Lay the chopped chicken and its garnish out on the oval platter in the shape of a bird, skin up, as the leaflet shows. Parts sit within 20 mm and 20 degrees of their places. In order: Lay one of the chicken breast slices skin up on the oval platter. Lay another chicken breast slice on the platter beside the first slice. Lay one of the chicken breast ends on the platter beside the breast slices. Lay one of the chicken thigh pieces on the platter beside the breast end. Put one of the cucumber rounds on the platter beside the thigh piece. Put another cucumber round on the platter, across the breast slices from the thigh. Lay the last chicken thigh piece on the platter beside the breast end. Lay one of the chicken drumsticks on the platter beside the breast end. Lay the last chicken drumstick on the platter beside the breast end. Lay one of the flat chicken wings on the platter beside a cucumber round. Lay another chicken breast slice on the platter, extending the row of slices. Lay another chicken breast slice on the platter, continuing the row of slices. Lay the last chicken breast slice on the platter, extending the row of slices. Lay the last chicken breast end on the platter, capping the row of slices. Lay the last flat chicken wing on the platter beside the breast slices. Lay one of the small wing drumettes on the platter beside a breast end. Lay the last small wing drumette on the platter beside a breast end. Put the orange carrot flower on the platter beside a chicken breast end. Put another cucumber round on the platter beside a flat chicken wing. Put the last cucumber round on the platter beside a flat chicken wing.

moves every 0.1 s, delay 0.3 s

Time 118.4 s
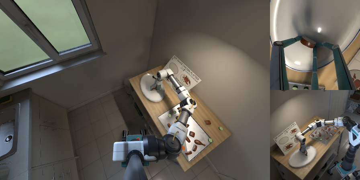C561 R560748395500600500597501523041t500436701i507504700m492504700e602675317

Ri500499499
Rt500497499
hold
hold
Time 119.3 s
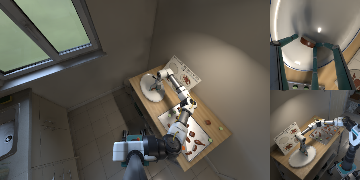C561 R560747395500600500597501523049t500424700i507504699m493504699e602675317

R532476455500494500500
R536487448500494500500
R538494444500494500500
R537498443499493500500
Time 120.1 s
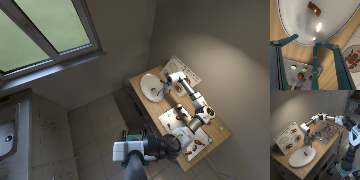C561 R578733371500600501594500533049t500424700i507504699m493504699e623667297

R537499443499493500500
R537499443499493500500
R537498444500493500500
R537498444500494500500
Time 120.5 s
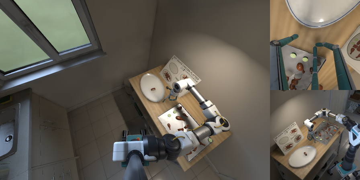C561 R591733352500600500592500540049t500424700i507504699m493504699e633661277

R537498443500494500500
R537498443499494500500e500461437
R537498444499493500500
R537498444499493500500
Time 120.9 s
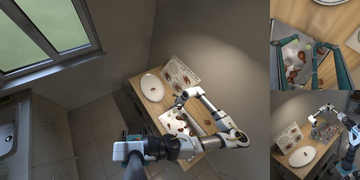C561 R604733334500600501588499547049t500424700i507504699m493504699e639650256

R538499443500493500500
R538499443500494500500
R537501444500494500500e482473448
R533505450500494500500e483481457
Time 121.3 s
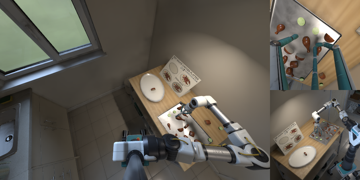C561 R617733316500600500584500554049t500424700i507504699m493504699e638637235

R528509457500494500500e486489467
R519513470
R511513483499497500500
R504510492
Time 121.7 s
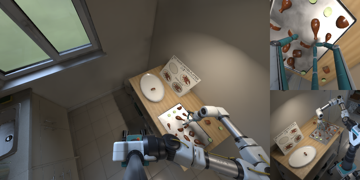C561 R629734298500600500580500560049t500424700i507504699m493504699e633626218

hold
R499501499500500500500
hold
hold
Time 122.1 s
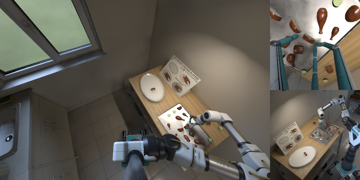C561 R633738292500600500578500563049t500424700i507504699m493504699e630625213

hold
hold
R498499501
R498499502
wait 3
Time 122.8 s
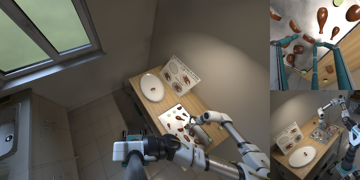C561 R633739292500600500578500563049t500424700i507504699m493504699e630625213

R499508499500501500500
R499516499500502500500
R499521499
R500519499
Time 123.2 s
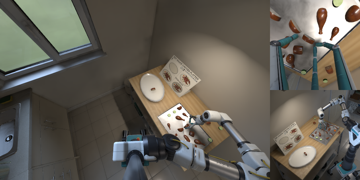C561 R633739293500600500578500563049t500424700i507504699m493504699e631625213

R499512500500501499500
hold
hold
hold
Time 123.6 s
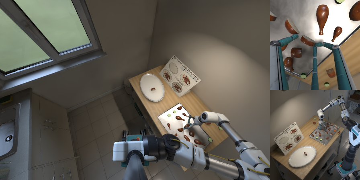C561 R633746292500600500579500562049t500424700i507504699m493504699e632626215

hold
Rt500509501
hold
Rt500509501
Rt500509500
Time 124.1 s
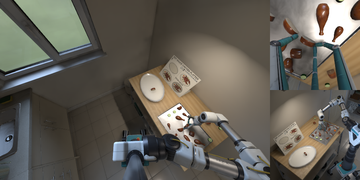C561 R633746292500600500579500561049t500424700i507504699m493504699e632627216

Rt500508500
Rt500507500
Rt500508500
Rt500509500
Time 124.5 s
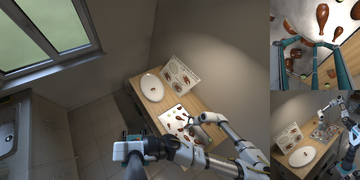C561 R633746292500600500579500561041t500436701i507504699m493504699e632627216

Ri501499501m500498501
Ri501497501m500496501
Ri501495500m500494500
Ri501494500m500493499
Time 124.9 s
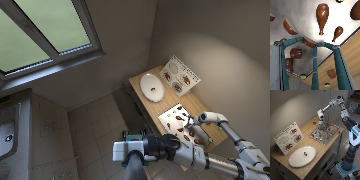C561 R633746292500600500579500561038t500443701i507506699m492506699e632627216

Ri500494499m501493498
hold
hold
R499493499
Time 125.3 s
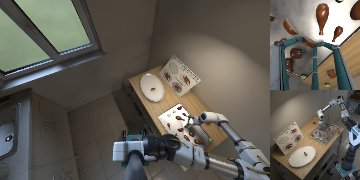C561 R633746292500600500579500561037t500443701i508505700m493505700e632627216

R499487499
R499478500
R498473500
R498478500
hold
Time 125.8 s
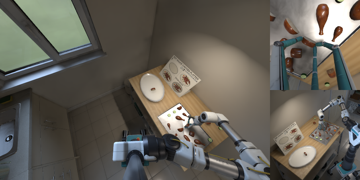C561 R633745292500600500579500561037t500442701i508504700m493504700e632626215

hold
R499498500
hold
hold
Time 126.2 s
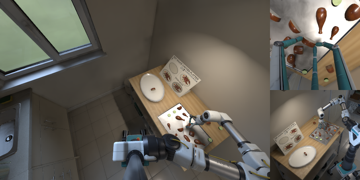C561 R633738292501600500579500561037t500442701i508504700m493504700e630624213

R496488504500502500500e501505499
R491478510500504500500e501503501
R481475525500505500500
R471478539500506500500
R464486552500506500500
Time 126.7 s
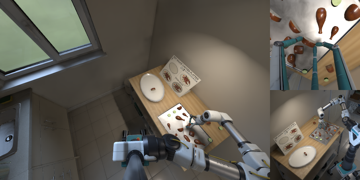C561 R633737293500600500580500561037t500442701i508504700m493504700e630624213

R460493557500506500500
R458497559500506500500
R457498559500506500500
R457498559501506500500
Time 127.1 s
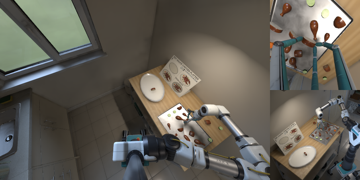C561 R626730304500600500583500555037t500442701i508504700m493504700e633627220

R457499559501506500500
R457499559501506500500
R457499559501506500500
R457498559501506500500
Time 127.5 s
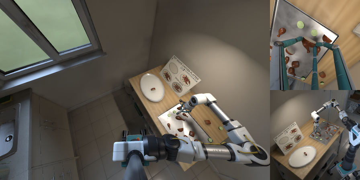C561 R613729321500600499586500550037t500442701i508504700m493504700e639639241

R457498558500506500500e482538568
R457498558500506500500e477532567
R457498558500506500500e472524567
R457498558501506499500e468522564
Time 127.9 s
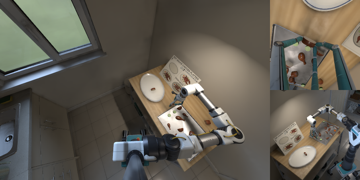C561 R598730343500600500590500543037t500442701i508504700m493504700e637655264

R457498558501506499500e464518562
R457498558501506499500
R458499558501506500500
R458499558501506500500
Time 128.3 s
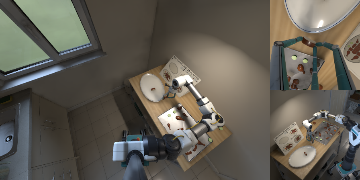C561 R584730363500600499593501537037t500442701i508504700m493504700e629665287

R458500557501506500500
R461503553501506500500
R466508546501506499500
R476512532
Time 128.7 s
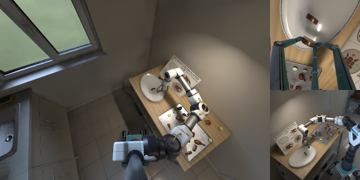C561 R570730383500600499595500530037t500442701i508504700m493504700e614669307

R485514518
R494510507501501500500
hold
hold
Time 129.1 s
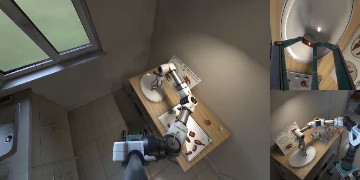C561 R559732399500600499597500524037t500442701i508504700m493504700e600669320

hold
R499498499501500500500
hold
hold
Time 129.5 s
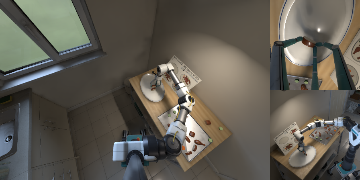C561 R558735401500600499597500523037t500442701i508504700m493504700e598670321

R499506498
R498513498
R498520498
R498522498
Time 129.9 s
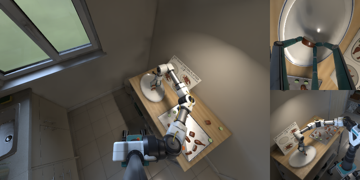C561 R558735401500600500597500523037t500442701i508504700m493504700e598671321

R499520498
R499515499
R499509499
hold
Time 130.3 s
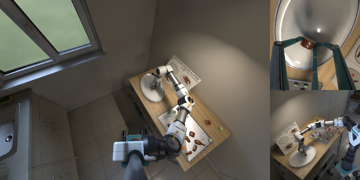C561 R558742401500600500597500523037t500442701i508504700m493504700e598673321

hold
hold
hold
hold
